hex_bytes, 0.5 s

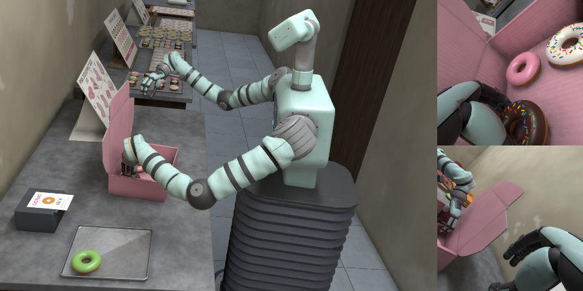R -208 660 1617, -27 87 -42, -47 -50 -73, 35, tips 13 16 104, 18 63 105, 4 63 105. L -213 843 1269, 0 100 0, 46 0 -89, 61, tips 12 1 105, 17 -72 105, 3 -73 105. Base. Camera 1676, 6 47 88, 99 -13 0

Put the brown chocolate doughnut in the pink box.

8008008008008008009168008008008008008008008008008007FA8608008008006CD800800800800800800800800800800800800
